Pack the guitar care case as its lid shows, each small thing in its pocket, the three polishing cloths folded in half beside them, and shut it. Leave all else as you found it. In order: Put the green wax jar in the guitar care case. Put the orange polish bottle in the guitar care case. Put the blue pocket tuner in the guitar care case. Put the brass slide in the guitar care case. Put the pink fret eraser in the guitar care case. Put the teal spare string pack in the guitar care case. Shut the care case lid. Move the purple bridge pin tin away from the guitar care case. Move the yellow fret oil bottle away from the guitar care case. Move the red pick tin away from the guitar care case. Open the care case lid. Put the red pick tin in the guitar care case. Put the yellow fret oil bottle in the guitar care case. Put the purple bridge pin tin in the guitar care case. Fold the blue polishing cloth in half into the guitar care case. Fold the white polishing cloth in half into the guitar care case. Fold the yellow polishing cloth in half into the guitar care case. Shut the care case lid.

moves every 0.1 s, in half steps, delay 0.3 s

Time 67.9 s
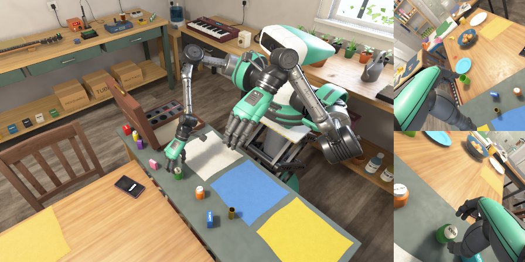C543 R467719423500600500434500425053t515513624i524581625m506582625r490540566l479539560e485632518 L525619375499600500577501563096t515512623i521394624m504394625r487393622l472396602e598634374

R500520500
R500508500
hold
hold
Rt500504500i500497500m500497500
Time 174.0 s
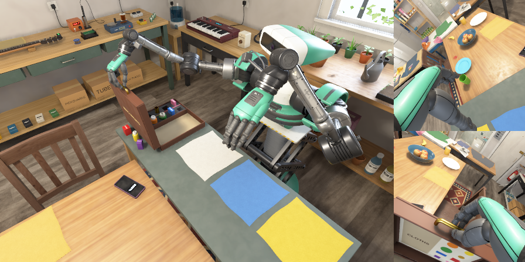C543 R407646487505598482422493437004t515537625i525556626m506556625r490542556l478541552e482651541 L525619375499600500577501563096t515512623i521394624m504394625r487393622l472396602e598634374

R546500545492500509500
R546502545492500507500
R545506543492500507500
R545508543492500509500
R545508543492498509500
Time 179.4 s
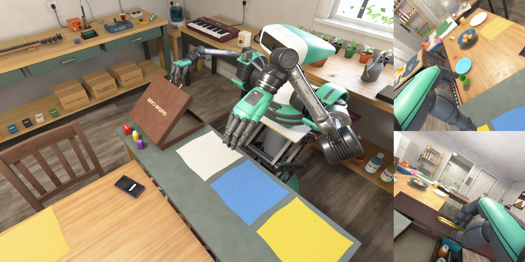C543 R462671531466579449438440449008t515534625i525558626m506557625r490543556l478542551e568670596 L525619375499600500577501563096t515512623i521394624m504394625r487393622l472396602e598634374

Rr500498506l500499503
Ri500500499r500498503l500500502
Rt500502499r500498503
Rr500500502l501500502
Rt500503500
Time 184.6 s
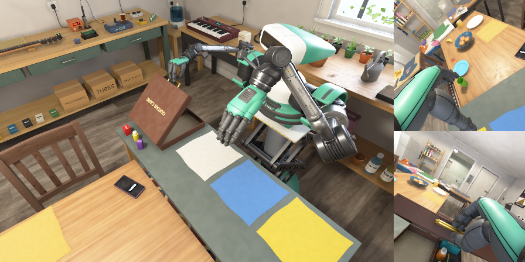C543 R459667529468581451436443448004t515530624i523550625m506548625r490543556l478542551e562663601 L521619378499600500580501560096t515512623i521394624m504394625r487393622l472396602e594634375

R491498467500494500500 B498499484
R489498463500494500500 B498499483
R490498461502494501500 B498499482
R489498460502492501500 B498499481
R488498457499492502500 B498499480
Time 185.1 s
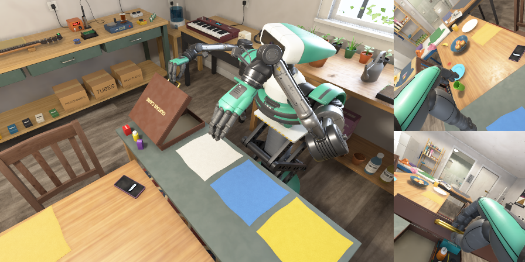C543 R459667529468581451436444448004t515530624i523550625m506548625r490543556l478542551e561660606 L515619384499600500583501555096t515512623i521394624m504394625r487393622l472396602e587634377

R487498456499492502500 B498499479
R488498454500492500500 B497499478
R486498453500492500500 B497499478
R486498453500492500500 B497499477
R486498450500492500500 B497499477
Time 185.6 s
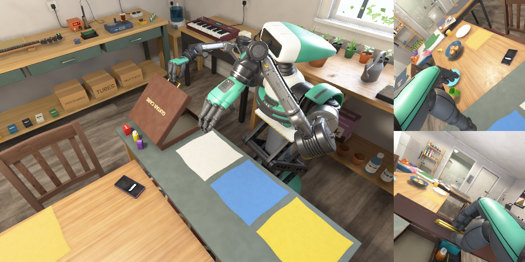C543 R459667529468581451436443448004t515530624i523550625m506548625r490543556l478542551e559657610 L508619392499600500587501549096t515512623i521394624m504394625r487393622l472396602e579634379

R486498450500490500500 B497499476
R486498450500490500500 B498499476
R484498449499492502500 B497499476
R484496449499492502500 B497499475
R486498448500490500500 B497499475
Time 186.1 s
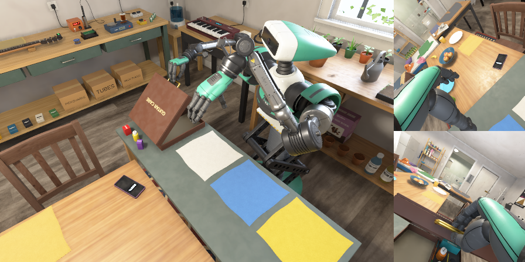C543 R459668529468582452436444447004t515530624i523550625m506548625r490543556l478542551e557655613 L501619401499600500591501542096t515512623i521394624m504394625r487393622l472396602e572634382

R486498448500490500500 B497499475
R486496448500490500500 B497499475
R486498448500490500500 B497499475
R486498448500492500500 B497499475
R486496448499492502500 B497499475
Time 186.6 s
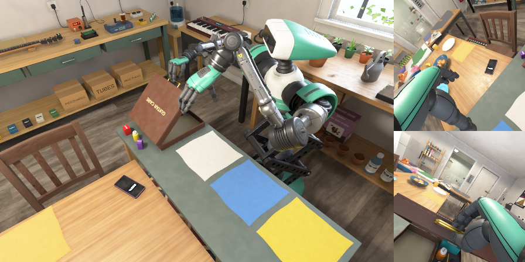C543 R459668529468581451436444448004t515530624i523550625m506548625r490543556l478542551e555653617 L493619413499600500595501532096t515512623i521394624m504394625r487393622l472396602e560634388

R484496449499490502500 B497499476
R486496450500490500500 B497499476
R486496450500492500500t500514496i499495497m499491494 B497499476
R488498452500492500500 B497499477
R488496454499492502500 B497499478
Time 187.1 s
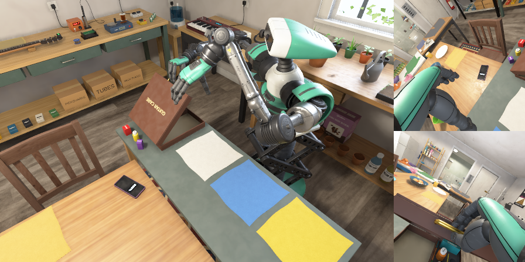C543 R459668529468581451436444448004t515530624i523550625m506548625r490543556l478542551e554653618 L487619425499600500597501524096t515512623i521394624m504394625r487393622l472396602e552634394

R487496456500492503500 B498499478
R488496457502492501500 B498499478
R487496459500492500500e464496481 B498499479
R487496462500492500500e467492484 B497499480
R490496464499494502500 B497499481
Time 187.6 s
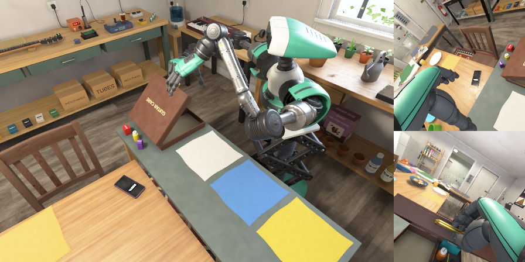C543 R459668529468581451436444448004t515530624i523550624m504548625r490543556l478542551e553654619 L483619437499600501599501515096t515512623i521394624m504394625r487393622l472396602e544634399

R489496466499494502500 B498499482
R489494468500494500500 B499499483
R491494470500494500500 B498500484
R491496472500494500500 B498500485
R492494475t499514496m501491495 B498499486
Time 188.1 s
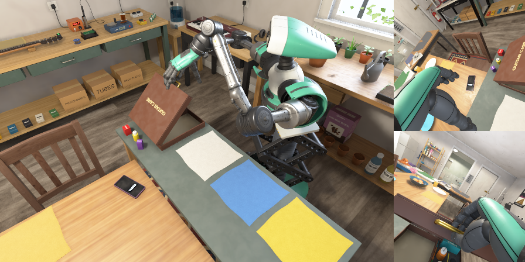C543 R459668529468581451436443448004t515530624i523550624m504548625r490543556l478542551e554653619 L479619446499600501600501508096t515512623i521394624m504394625r487393622l472396602e538634405

R493494477500496503500 B499499488
R495496481500496503500 B499500489
R495496483500496500500 B499500490
R494496485 B498499491
R496496489500498500500 B499499492
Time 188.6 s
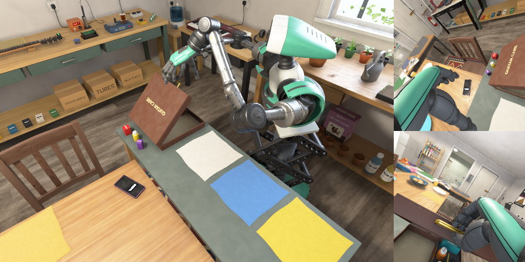C543 R459668529468581451436443448004t514530624i523550624m505548625r490543556l478542551e554653618 L478619454499600501600501503096t515512623i521394624m504394625r487393622l472396602e535634409

R498496493 B499500493
R497494495499498502500 B500500495
R498494496 B500500497
B500500498
hold
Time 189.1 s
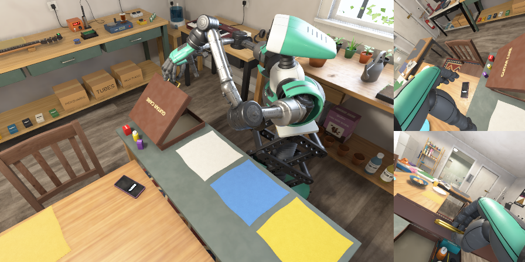C543 R459668529468581451435444448004t514530624i523550624m505549625r490543556l478542551e555653618 L477619458499600501600501500096t515512623i521394624m504394625r487393622l472396602e533634411

R502496504502500501500
hold
hold
R505502504
R509506508499500502500
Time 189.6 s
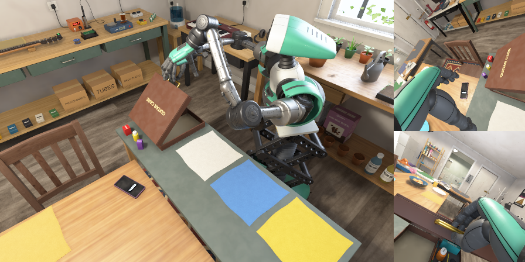C543 R459668529468581451436443448004t514530624i523550624m505549625r490543556l478542551e555653617 L477619459499600501600501499096t515512623i521394624m504394625r487393622l472396602e532634411

R516514515497500503500
R521522519496500505500
R524528522495500506500
R525534523495500506500
R527538524495500506500
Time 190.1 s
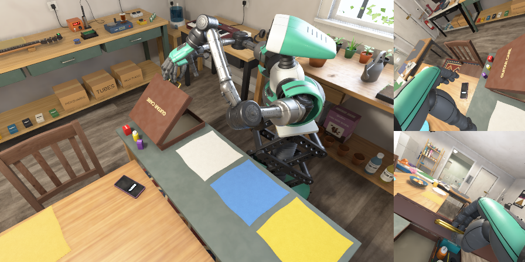C543 R461671530466580451437442449004t514530624i523550624m505548625r490543556l478542551e558655620 L476619459499600501600501499096t515512623i521394624m504394625r487393622l472396602e532634411

R525540523495500506500
R524540522494500508500
R523540519494498508500
R522542518495498506500
R521544519495500506500
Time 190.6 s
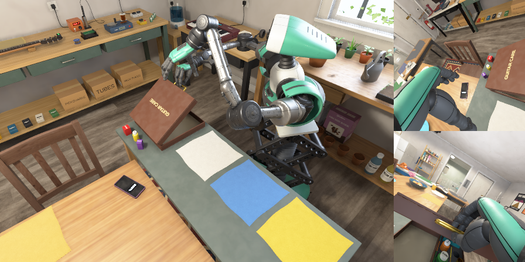C543 R467679535462576447440436452004t514530624i523550624m505548625r490543556l478542551e566659623 L477619459499600501600501499096t515512623i521394624m504394625r487393622l472396602e532634411

R519544518495500506500
R519544515494500508500
R516544515494500508500
R514548514495500506500e533564488
R513548513495500506500e532570482
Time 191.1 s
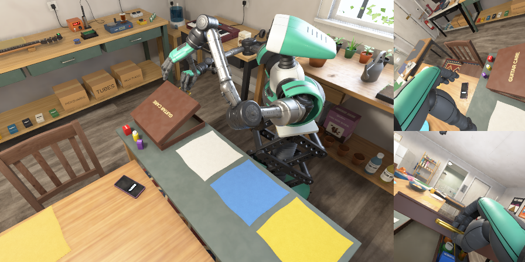C543 R473692540457570443445430455004t514530624i523550624m505548625r490543556l478542551e576672625 L477619459499600501600501499096t515512623i521394624m504394625r487393622l472396602e532634411

R512548514495500506500e534570476
R510548513495500506500e534570471
R508548512495502506500e533570465
R507546511495502506500e529564464
R505538509495500506500
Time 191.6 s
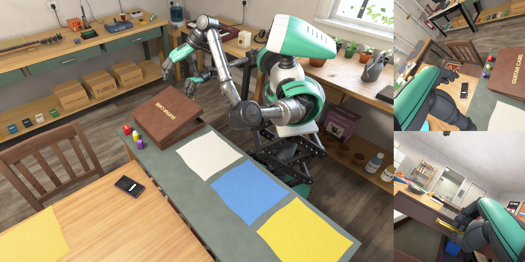C543 R477704542453564439450424459004t514530624i523550624m505548625r490543556l478542551e585690620 L477619459499600501600501499096t515512623i521394624m504394625r487393622l472396602e532634411

R502526507
R501514506
R499504504
Rt498514496m500491494
hold
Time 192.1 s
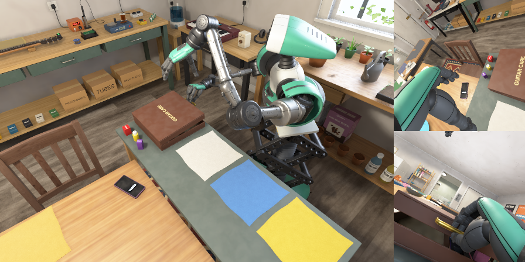C543 R478714544450559437453420462004t515530624i523550624m505548625r490543556l478542551e590701613 L477619458499600501600501499096t515512623i521394624m504394625r487393622l472396602e532634411

hold
R499498504500500503500
R500502503
R499506502
R500508503499500502500
R500508503
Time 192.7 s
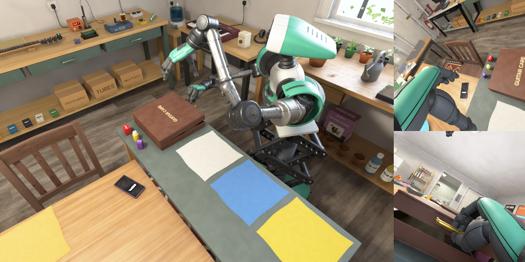C543 R479715544449559437454420462003t514530624i523550624m505548624r490543556l478542551e591702612 L477619458499600501600501499096t515512623i521394624m504394625r487393622l472396602e532634411

R500510503499500502500
R500510503
R499498502
Rt498510497i498492497m500489494
hold
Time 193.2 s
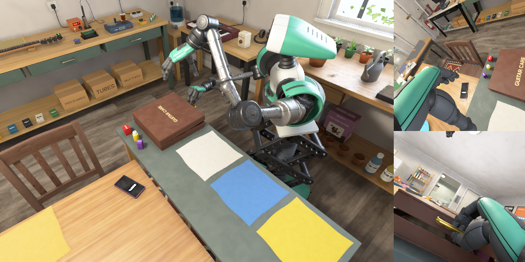C543 R479718544448557436455418464002t514533624i523551624m505549624r490543556l478542551e592705609 L477619458499600501600501499096t515512623i521394624m504394625r487393622l472396602e532634411

hold
Rm498492496
hold
R502500501
Rm500490494
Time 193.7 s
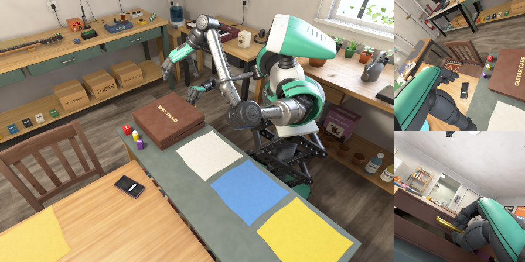C543 R478717544448557436455419463001t514532624i523550624m507548624r490543556l478542551e591705610 L477619458499600501600501499096t515512623i521394624m504394625r487393622l472396602e532634411

hold
hold
Rm498494496
hold
Rt499507498i499494498m498495497
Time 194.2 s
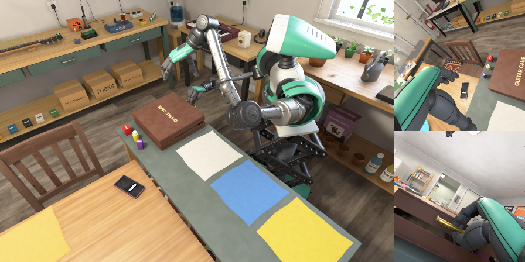C543 R478717544448557436455419463001t514533623i523550624m508547624r490543556l478542551e591705609 L476619458499600501600501499096t515512623i521394624m504394625r487393622l472396602e532634411

Rt500502499i500498499m499498499
Rt500499500i500501500m501500500
Rt500498500m501501500
Rt500498500i499501499m500501499
R501496498t500497500i499501499m500501499
Rt500494500i500507500m500506499r500499501l500499501
Rt501489500i501515500m500518499r500500503
Rt501485501i501520501m499526500r500499504l501498505
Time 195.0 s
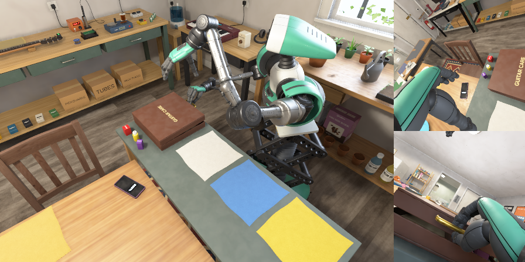C543 R478717544448557436455419463006t514531623i523553625m508551625r490543556l478542551e591705610 L477619459499600501600501499096t515512623i521394624m504394625r487393622l472396602e532634412

Rt501487501i501516501m500518500r500497504l501499504
Rt501493501i500514501m498519502r500498506l501499506
Rt500499500i500511501m498516502r500500504l500499504
Rt500502500i500510501m498516502r500500504l500499504
Rt500503500i500509501m497514502l500500502
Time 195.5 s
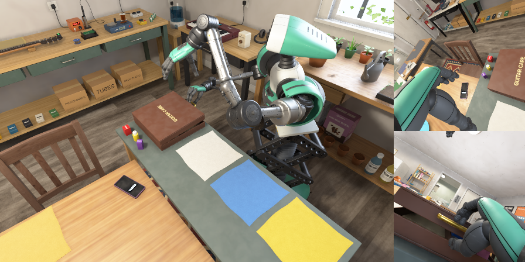C543 R479717545448557436455419463040t515515624i524571625m508569623r490541561l479540555e592705610 L477619459499600501600501499096t515512623i521394624m504394625r487393622l472396602e532634412

Rm497513502
Rm498512503
Rm499512503
Ri501505501
hold
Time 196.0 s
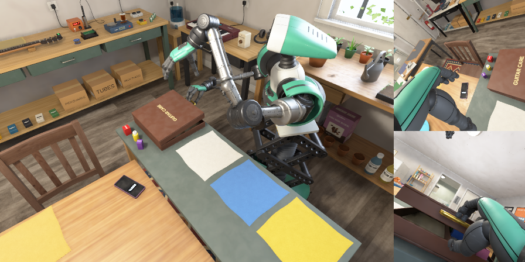C543 R480716545448556436456418464046t515517625i523578625m505577624r490540566l478539560e592705610 L477619459499600501600501499096t515512623i521394624m504394625r487393622l472396602e532634412

Rm500512503
R491506492i501504500
R494508495m500511503
R495512493i501503500m500511503
R495514493i500501500m500510503
R495516493
R495516493i500499500
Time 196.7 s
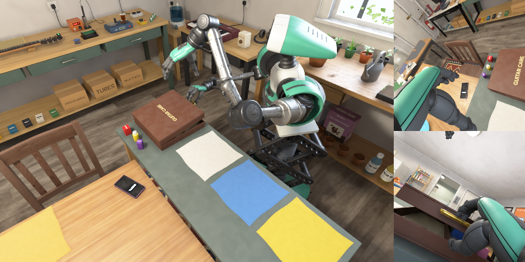C543 R480717546448556436456418464047t515517625i524580625m506578625r490540566l478539560e593705609 L477619459499600501600501499096t515512623i521394624m504394625r487393622l472396602e532634411

R495516493m500510503
R493516492i500498500
R493514492i500498500m500510503
R493514492i499498500
R492514491
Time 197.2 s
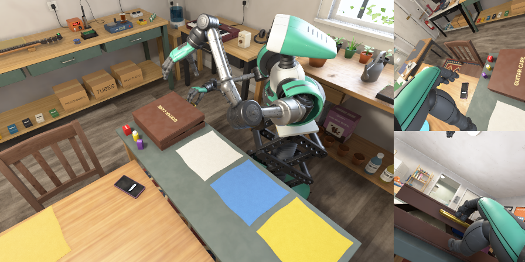C543 R481720546448556436456418464047t515517625i524579625m506577626r490540566l478539560e594707608 L477619459499600501600501499096t515512623i521394624m504394625r487393622l472396602e532634411

R492514491m499509502
Ri500499500
hold
Rm499507502
hold
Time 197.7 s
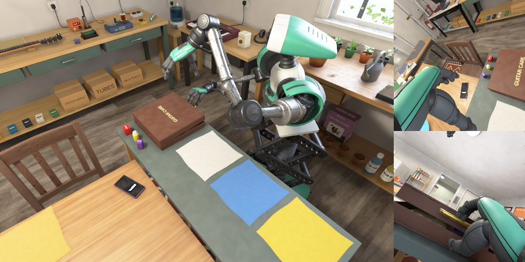C543 R481722546447556436456417464046t515517625i523577625m507579626r490540566l478539560e594708607 L477619459499600501600501499096t515512623i521394624m504394625r487393622l472396602e532634411

R493508489m499506502
R501508496m499506501
R509506505
R520496513m499503501e523494506
R528486520
R523490516m501495499
R511496506i500495499m501493498
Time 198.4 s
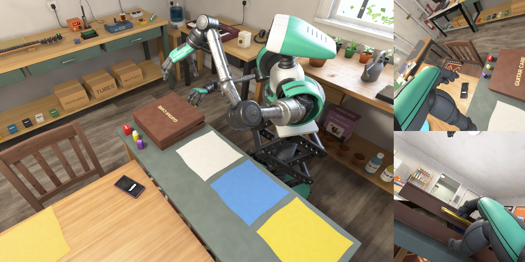C543 R482723547448557436455418464050t515517625i524580626m506584627r490540566l478539560e596708607 L476619458499600501600501499096t515512623i521394624m504394625r487393622l472396602e532634411

Ri500499500
hold
Rm500498499
hold
Rm500498500e502508491
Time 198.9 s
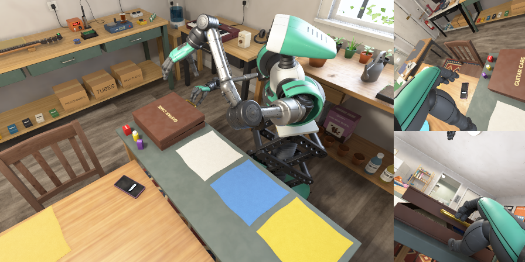C543 R486721550449557436455419463045t515517625i524576625m506578625r490540566l478539560e600706608 L477619459499600501600501499096t515512623i521394624m504394625r487393622l472396602e532634411

Rm500499500e506524474
Rm500500501e509534461
R500500500m500501500e508538452
Re506538448
R500502500e502538443
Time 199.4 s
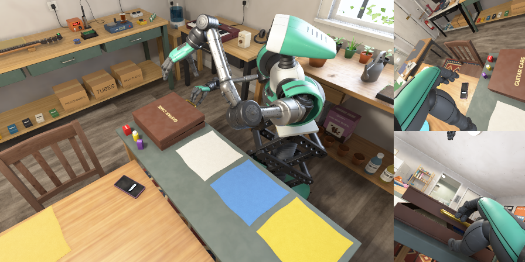C543 R486721550449557436455419463044t515517625i524576626m506576625r490540566l478539560e601711603 L477619459499600501600501499096t515512623i521394624m504394625r487393622l472396602e532634411

R502500501e499534443
R503492503503502497500e502520466
R505480504507504495500e505502497
R505460507513508490500e509480533
R504444508517512485500e508460563
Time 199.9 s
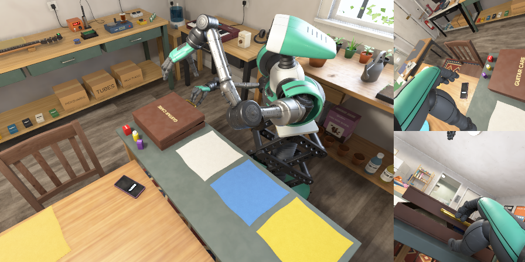C543 R486720550449558437454419463045t515517625i524576626m506577625r490540566l478539560e602719590 L477619459499600501600501499096t515512623i521394624m504394625r487393622l472396602e532634411

R501444506520516485500
R496450502521516483500
R493454499519518482500
R490456497518520484500
R487458497518520484500
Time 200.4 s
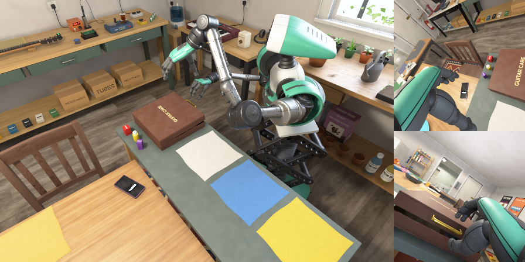C543 R486709552451573453441432457045t515517625i524576626m506577625r490540566l478539560e602709605 L477619459499600501600501499096t515512623i521394624m504394625r487393622l472396602e532634411

R481460498518520481500
R477466497516520480500
R472470493513520480500
R469472488512518479500
R466474485512518476500
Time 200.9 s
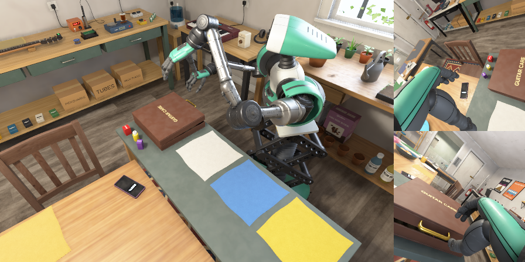C543 R483699552457586473425449458045t515517625i524576626m506577625r490540566l478539560e592702612 L477619459499600501600501499096t515512623i521394624m504394625r487393622l472396602e532634411

R461478484510520475500
R461478484509518476500
R466480485508516478500
R470482486508514481500
R479486491506510487500
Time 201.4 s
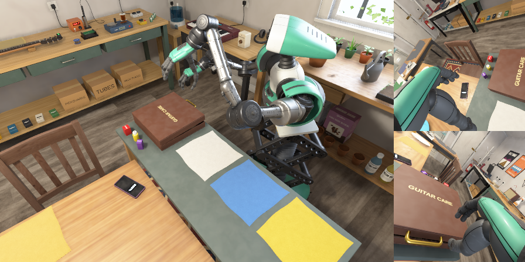C543 R473693549476597491409474469045t515517625i524576626m506577625r490540566l478539560e563697606 L477619459499600501600501499096t515512623i521394624m504394625r487393622l472396602e532634411

R488490493503506493500
hold
hold
R499500502500500500500
hold
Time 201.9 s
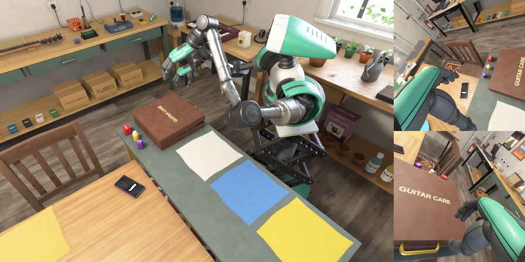C543 R468690547486599497404486476045t515517625i524576626m506577625r490540566l478539560e551693600 L477619459499600501600501499096t515512623i521394624m504394625r487393622l472396602e532634411

hold
R503498500
B501500507
B504501520
R498500499 B507502535
B510502548
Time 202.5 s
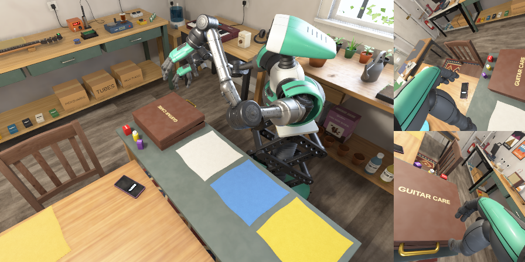C543 R468690547486599497404486476045t515517625i524576626m506577625r490540566l478539560e551693600 L477619459499600501600501499096t515512623i521394624m504394625r487393622l472396602e532634411

B512503559
B513504567
B513504572
B513504573
B513503570
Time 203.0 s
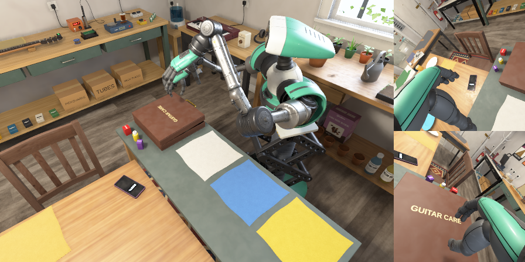C543 R458690521487599494409486460045t515517625i524576626m506577625r490540566l478539560e528693585 L481619436499600500599501516096t515512623i521394624m504394625r487393622l472396602e546634396

B512503564
B511503555
B509502542
B506501528
B502501514
